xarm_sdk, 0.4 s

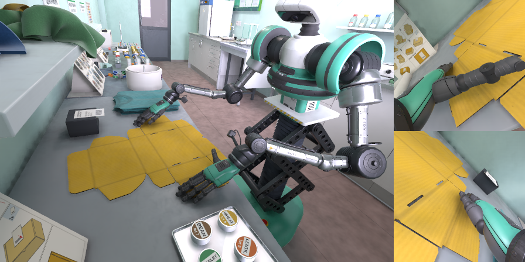R 616 -220 753, 12 2 -99, 96 27 12, 30, tips 55 104 74, 27 143 97, 4 155 100, -18 144 99, -39 121 88. L 519 253 752, 12 1 -99, -99 -3 -12, 96, tips 122 -1 32, 26 -144 96, 5 -156 98, -18 -146 97, -39 -121 87. Base. Camera 733 662 1244, -31 -81 -50, -95 32 7
right.set_servo_cartesian([616.3, -220.0, 753.4, 173.3, 0.6, 105.4])
right.set_gripper_position(267)
right.move_thumb(55.4, 104.0, 74.0)
right.move_index(27.2, 143.1, 96.8)
right.move_middle(3.8, 155.2, 99.8)
right.move_ring(-18.0, 144.2, 98.6)
right.move_little(-39.2, 120.8, 88.1)
left.set_servo_cartesian([518.7, 252.7, 752.2, -173.4, 0.4, -88.4])
left.set_gripper_position(850)
left.move_thumb(122.0, -0.8, 31.7)
left.move_index(26.3, -144.1, 96.4)
left.move_middle(4.7, -156.2, 98.2)
left.move_ring(-18.1, -146.0, 96.5)
left.move_little(-39.2, -120.8, 87.5)
base.move(0.0, 0.0, 0.0)

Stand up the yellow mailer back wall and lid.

right.set_servo_cartesian([554.0, -230.4, 747.7, 175.2, 0.1, 102.1])
right.set_gripper_position(127)
right.move_thumb(55.5, 104.7, 74.4)
right.move_index(26.7, 141.5, 98.9)
right.move_middle(3.8, 146.2, 109.8)
right.move_ring(-17.8, 143.7, 98.3)
right.move_little(-39.7, 123.0, 85.1)
left.set_servo_cartesian([493.5, 250.9, 747.5, -174.8, 0.5, -92.0])
left.set_gripper_position(845)
left.move_thumb(121.7, -0.7, 31.7)
left.move_index(26.9, -143.0, 97.4)
left.move_middle(5.2, -152.3, 102.9)
left.move_ring(-18.1, -145.2, 97.8)
left.move_little(-39.3, -121.0, 87.9)
base.move(-0.1, 0.2, 0.0)
